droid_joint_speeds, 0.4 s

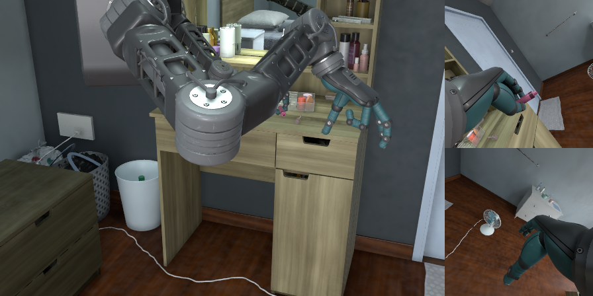R joints 45 64 -46 132 40 -103 84, 466 -298 1034, 0 0 -100, 83 -56 0, 96, tips 15 -12 123, 23 106 124, 6 106 125, -10 40 66. L joints -4 80 -49 134 139 55 -72, 418 290 889, 54 0 -84, -84 2 -54, 10, tips 15 -34 125, 24 -59 125, 6 -59 125, -10 -43 56. Torso joints 378. Base. Camera 150 -1236 1417, 5 92 -40, 100 -6 0

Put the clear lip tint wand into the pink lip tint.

[0.00, 0.00, 0.00, 0.00, 0.00, 0.00, 0.00, 0.00, 0.000, 0.000, 0.000, 0.000, 0.000, 0.000, 0.000, 0.000, 0.000, 0.000, 0.000, 0.000, 0.00, 0.00, 0.00, 0.00, 0.00, 0.00, 0.00, 1.00, 0.000, 0.000, 0.000, 0.000, 0.000, 0.000, 0.000, 0.000, 0.000, 0.000, 0.000, 0.000, 0.000, 0.009, 0.025, 0.459]
